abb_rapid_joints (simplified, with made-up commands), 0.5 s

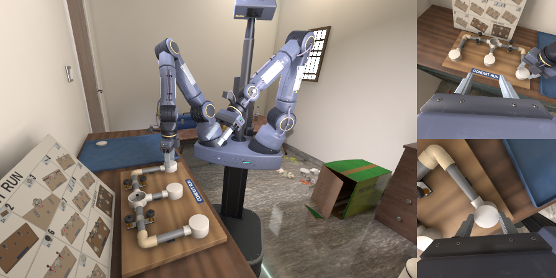R joints 31 16 19 130 -43 38 -74, 321 -287 62, 0 0 -100, -99 -12 0, 58. L joints -68 20 -26 125 -34 8 30, 383 -75 222, 51 -47 -72, -67 -74 1, 60. Torso joints 533. Base. Camera 1032 40 478, -91 -19 -36, -22 97 4
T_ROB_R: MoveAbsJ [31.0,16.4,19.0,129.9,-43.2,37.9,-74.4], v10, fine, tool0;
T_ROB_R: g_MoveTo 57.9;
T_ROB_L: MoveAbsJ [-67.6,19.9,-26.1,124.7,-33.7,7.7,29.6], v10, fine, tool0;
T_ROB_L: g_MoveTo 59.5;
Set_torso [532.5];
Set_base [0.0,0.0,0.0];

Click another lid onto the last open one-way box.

T_ROB_R: MoveAbsJ [31.1,16.1,19.1,129.8,-42.7,38.3,-74.9], v10, fine, tool0;
T_ROB_R: g_MoveTo 72.9;
T_ROB_L: MoveAbsJ [-67.6,20.0,-26.2,124.8,-33.7,7.5,29.6], v10, fine, tool0;
Set_base [0.1,-0.1,0.0];
